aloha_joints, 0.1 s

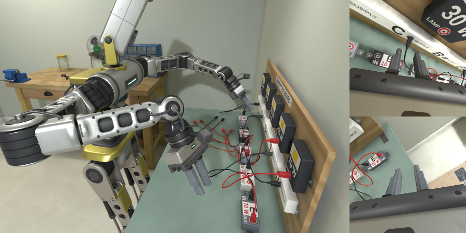R joints 123 77 -117 117 74 -78 62, 453 -379 1084, 44 -17 -88, -36 -93 0, 27. L joints 87 56 -93 92 -112 46 61, 611 267 1028, 66 -18 -73, 13 -93 35, 27. Torso joints 464. Base. Camera 491 -785 1474, -22 87 -44, 97 24 -3
[1.518, 0.979, -1.621, 1.613, -1.958, 0.796, 1.063, 0.24, 2.150, 1.348, -2.041, 2.048, 1.298, -1.358, 1.075, 0.24, 0.464, 0.000, 0.000, 0.000]

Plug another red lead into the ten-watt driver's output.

[1.564, 0.985, -1.605, 1.710, -2.000, 0.977, 1.292, 0.24, 2.150, 1.349, -2.040, 2.049, 1.297, -1.359, 1.076, 0.24, 0.464, 0.000, 0.000, 0.000]
